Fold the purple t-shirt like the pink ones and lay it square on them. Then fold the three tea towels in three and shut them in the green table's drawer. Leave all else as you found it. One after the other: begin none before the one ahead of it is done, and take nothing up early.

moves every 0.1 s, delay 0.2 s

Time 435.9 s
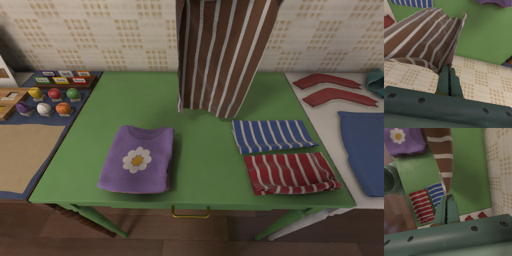C550 R543524355479596517501483599002e588488283 L491524355516585550401511512002e424488286 E500550

hold
hold
L500500499500501501500
R501499498 L498500498502505505500
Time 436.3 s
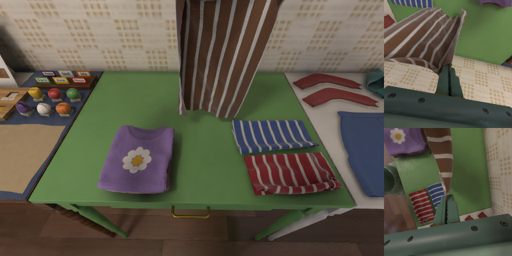C550 R543524355479596517501483599002e588488283 L491524355516585550401511512002e424488286 E500550

R501499497500500499500 L495499497503508510500
R501498497500500498500 L494499496503510513500
R500498497 L494499496503510514500
R500498497500500498500 L494500496503510513500
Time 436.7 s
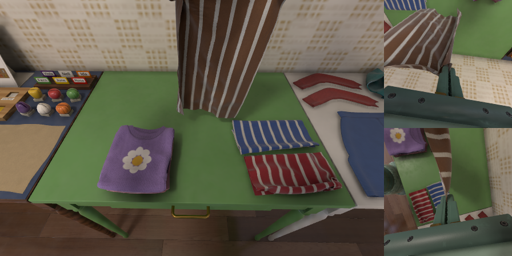C550 R543524354480597517501483599002e588488283 L490524354512585551402501521002e424487285 E500550

R501498497 L495500496502509512500
L497499497501506508500
hold
hold
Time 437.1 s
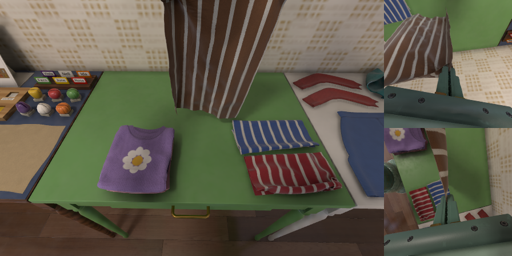C550 R543523353482597517501483599002e587487282 L487524353503585553408483534002e426484283 E500550

hold
hold
hold
hold
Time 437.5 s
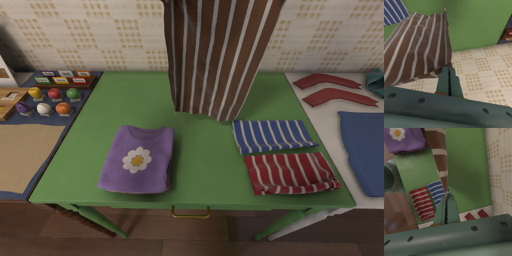C550 R543523353482597517501483599002e587487282 L487524353503585553408482535002e426484283 E500550

R500500499
hold
hold
B500497500
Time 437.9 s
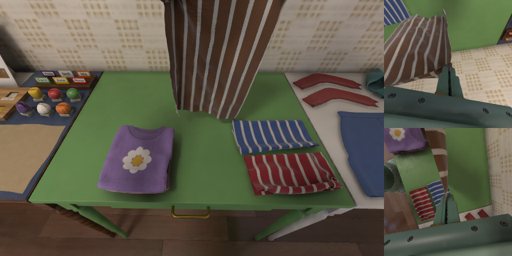C550 R543523353482597517501483599002e587487282 L487524353503585553408482535002e426484283 E500550

B501488500
B502474501
B502464502
B502461502
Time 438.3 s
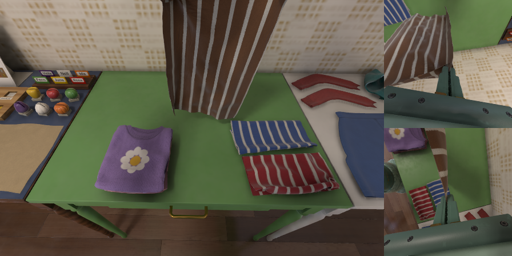C550 R543523353483597517501483599002e587487282 L487524353503585553408482535002e426484283 E500550

B502467502
B501481501
hold
hold
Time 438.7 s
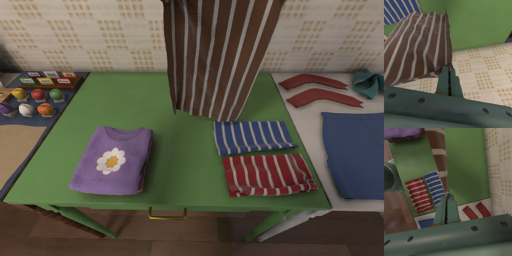C550 R543523353482597517501483599002e585487282 L487524353502585553408481535002e424484283 E500550

hold
hold
hold
hold
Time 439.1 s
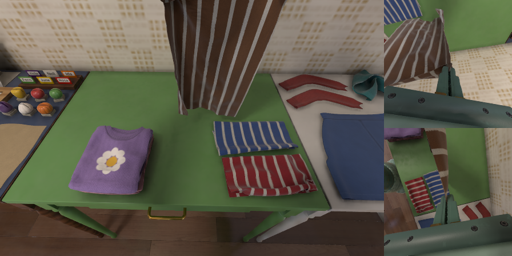C550 R543523353482597517501483599002e588487282 L487524353503585553408482535002e426484283 E500550

hold
hold
hold
R493500484499500500500 L493502484499499499500
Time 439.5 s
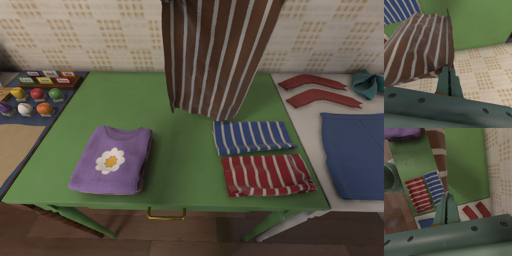C550 R543523353482597517501483599002e588487282 L487524353503585553408482535002e426484283 E500550

R485501468498500500500 L485504469499498497500
R482501463 L482503464499498497500
R484502465499500500500 L483504466498498498500
R488503471498500500500 L487506472498498498500
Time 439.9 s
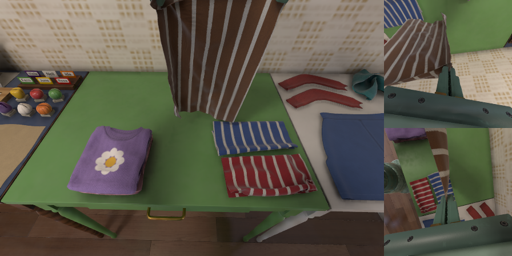C550 R539524345482597516501484599002e590486279 L483525344505585552407485533002e420483280 E500550

R491504475 L490506475498499498500
R492504478 L492506478
R494504481 L494505481
R497505485 L497506485500499500500
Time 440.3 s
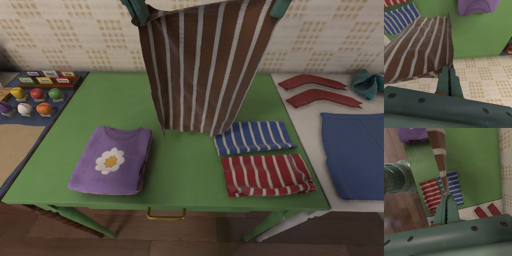C550 R534526332482597514502486599002e595484275 L478528332506586550406489532002e409483275 E500550

R499505487501500500500 L498506488
R499506489503500500500 L499507489
R499506490503500500500 L499507490
R500507492503500500500 L499507493
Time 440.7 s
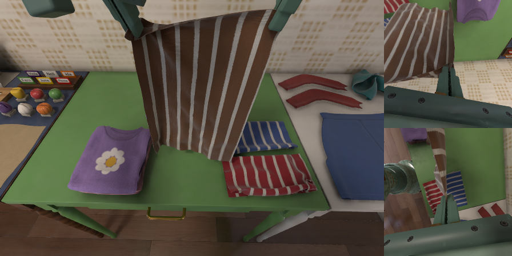C550 R533528327482597515502485599002e598484272 L477530326506586550406489531002e406483273 E500550

R500509495503500500500e505500495 L499508496
R500510500503500500500 L500509500
R500509503503500500500 L500510503
R500510506503500500500 L500511506
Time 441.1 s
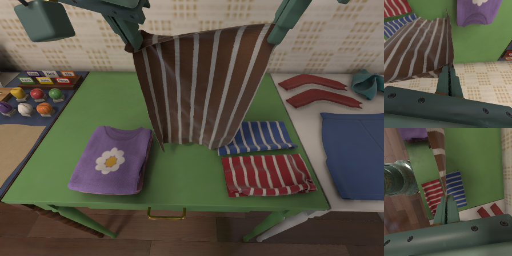C550 R532532323483596520502480598002e601484270 L476534323506586550406489531002e404484273 E500550

R500512508503500500500 L500511508
R500512510503500500500 L500511510
R500511511503500500500 L500511511
R500510511503500500500 L500510511
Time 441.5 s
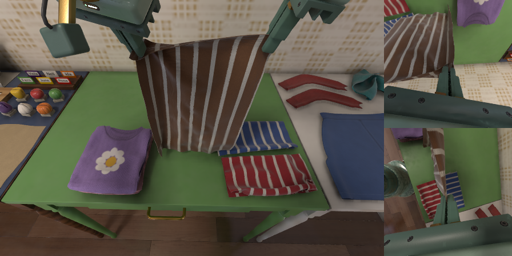C550 R532537327483595524502476597002e602486272 L476539326506586550406489531002e405486275 E500550

R501509512503500500500 L500509512
R501508513503500500500 L501508513
R501509514503500500500 L501508515501500500500
R501510516504500500500 L501510516
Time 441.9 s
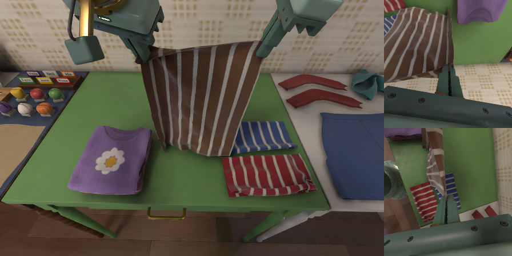C550 R533541332483594528502472596002e602488274 L476544332506586550406489531002e406489278 E500550

R501511517 L501511516502500500500
R501512518503500500500 L501512518
R501514519 L501514519
R500517521502500500500 L501517521501500499500
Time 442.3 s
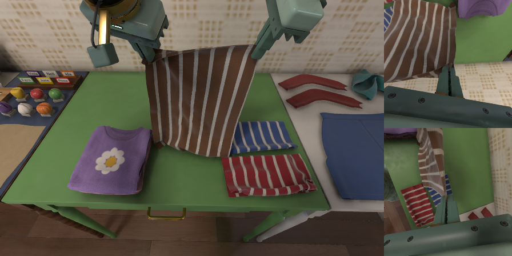C550 R533546339483593531502468595002e601491277 L477549339506585552406488531002e407491282 E500550

R500519523502500500500 L501519523502500499500
R501521524502500500500 L500520525502500500500
R501522524502501500500 L501521525502500500500
R501523525503501500500 L501522525502500500500
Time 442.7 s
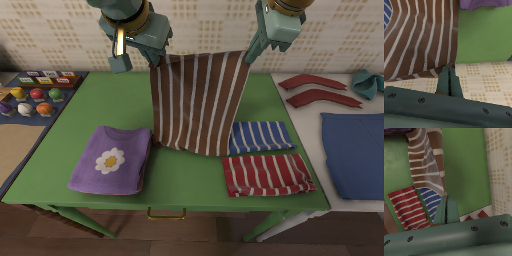C550 R533554349483592534502466594002e598495283 L477557349506585553405488530002e410497287 E500550

R500523526 L500523525502500500500
R500523526502500500500 L500524526502500500500
R500523526502500500500e489513512 L501524527502500500500
R501523526503500500500 L501523526502500500500
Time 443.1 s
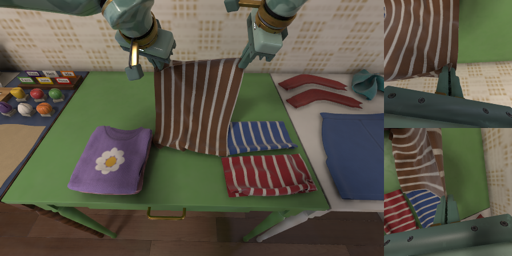C550 R533565361483592536503464593002e595502289 L477567360506584555405487530002e413504293 E500550

R500523526503500500500 L500523526503500499500
R500524527503500500500 L500523527503500499500
R500525528 L500525528503500500500
R500526529503500500500 L500526529503500500500
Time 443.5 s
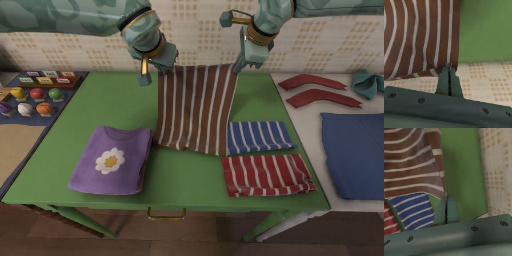C550 R533576372483591539503461592002e589509296 L477578372506582557405487530002e418512298 E500550

R500526529 L501526529503500500500
R500527530503500501500 L501526529503500500500
R500525528503501501500 L500524528503500500500
R500515517 L500514517
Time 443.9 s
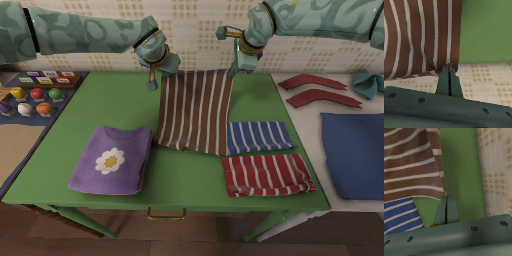C550 R533588385483590541503459591002e581520302 L477590385506580560405485529002e424523303 E500550

hold
hold
hold
L500500500
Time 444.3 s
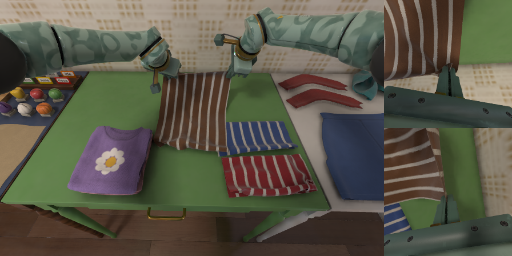C550 R533593391483589543504457590002e575529304 L477596391506579561405485529002e429530305 E500550

hold
hold
hold
hold
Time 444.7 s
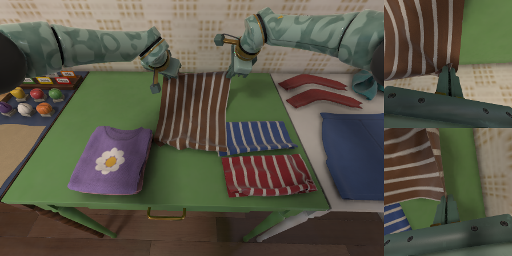C550 R533593391483589543504457590002e575529304 L477596391506579561405485529002e429530305 E500550

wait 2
R499507503501500500500 L499506502
R498515506502500500500 L498514504
R497518505 L498518503
R497516502 L497516501
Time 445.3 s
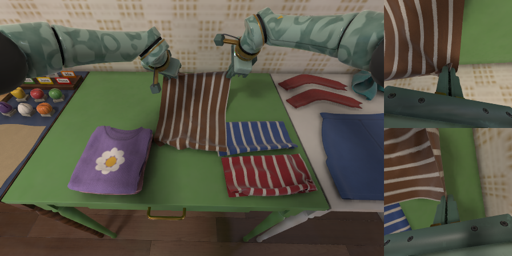C550 R533594392483588543504457590002e574530305 L477597392506579561405485529002e430531305 E500550

R497514496502500499500 L497514495
R497514491 L497513491499500500500
R497513485 L498513486498500500500
R498513480501500499500 L498513481497500500500
